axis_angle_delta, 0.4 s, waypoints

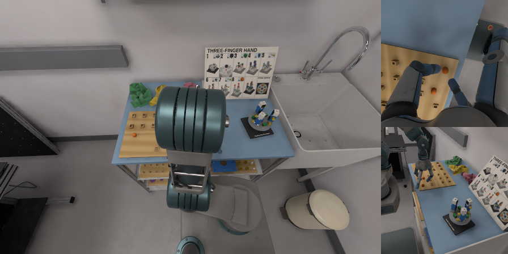R 357 123 84, 1 -1 -100, -84 54 -1, 33, tips 0 -26 158, 124 0 138, 0 26 157, -124 0 138. Base. Head -2 57. Camera 10 161 731, 55 -2 -83, -3 -100 0

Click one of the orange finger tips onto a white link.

position: -0.7 1.6 -3.0; rotation: 0.71 -0.05 0.71 0.8; gripper: 3.3; thumb: 0.0 0.0 0.0; index: 0.0 0.0 0.1; middle: 0.0 0.0 0.0; ring: 0.1 0.0 0.1
base: 0.0 0.0 0.0
head: -0.1 -0.1
